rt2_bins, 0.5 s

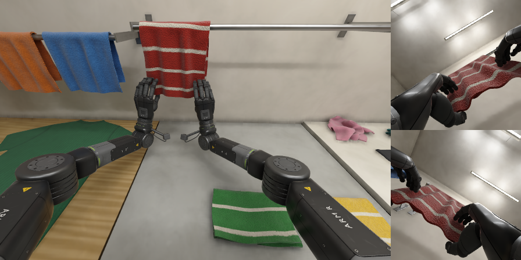R 723 -5 460, 88 15 45, -47 7 88, 54, tips 15 12 124, 21 80 125, 4 83 125, -13 84 122, -27 83 111. L 725 162 465, 86 -23 45, 47 3 -88, 55, tips 15 -12 124, 21 -81 125, 4 -82 125, -12 -85 122, -28 -80 109. Base. Head 0 30. Camera 149 1 680, 80 0 -60, 0 -100 0

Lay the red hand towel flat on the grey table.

0 126 128 131 128 128 128 153 128 133 128 128 122 128 128 122 128 128 122 128 128 131 128 126 129 131 128 128 128 152 128 123 128 128 135 128 128 134 128 128 135 128 128 134 128 128 128 128 128 128
